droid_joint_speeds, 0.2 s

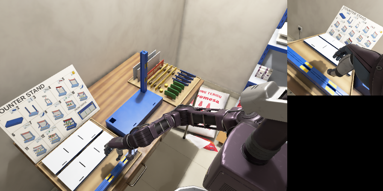R joints 54 10 -70 107 20 -81 74, 480 140 91, 7 31 -95, 97 18 13, 38, tips 13 14 105, 18 64 105, 3 65 105, -10 65 102, -23 66 92. Torso joints 572. Base. Camera 137 368 873, 42 -55 -72, -79 -61 0

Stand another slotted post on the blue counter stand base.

[0.30, -0.36, -0.57, -0.20, 0.09, 0.02, 1.14, 0.53, 0.000, 0.000, 0.000, 0.000, 0.000, 0.000, 0.000, 0.000, 0.000, 0.000, 0.000, 0.000, 0.000, 0.000, 0.000, 0.006, 0.000, 0.000, 0.00]
